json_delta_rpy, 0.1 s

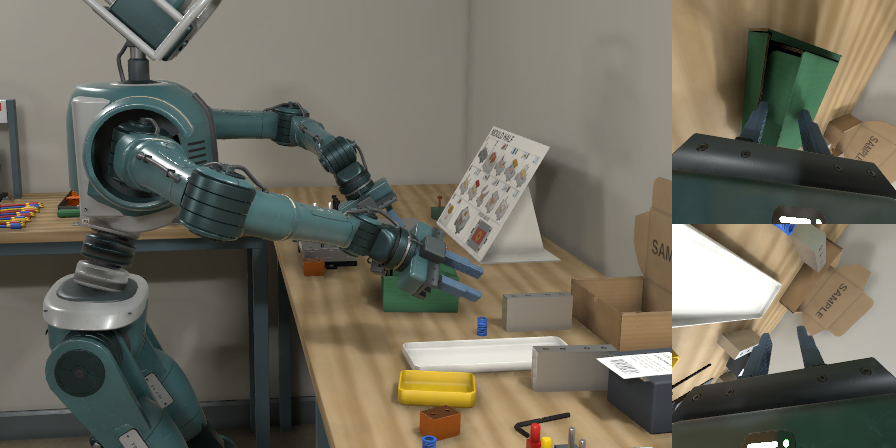R 572 -303 979, 90 6 -43, 24 75 61, 36. L 506 86 954, 53 -6 -85, 84 -10 53, 43. Base. Camera 207 -1697 1386, 10 97 -21, 99 -10 0

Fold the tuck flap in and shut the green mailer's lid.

{"right": {"position": {"x": 10.2, "y": -27.5, "z": 2.3}, "rotation": {"roll": 5.0, "pitch": -0.5, "yaw": -0.9}}, "left": {"position": {"x": -6.1, "y": 1.5, "z": 2.5}, "rotation": {"roll": 1.0, "pitch": 5.4, "yaw": 0.0}, "grip": 0.56}}
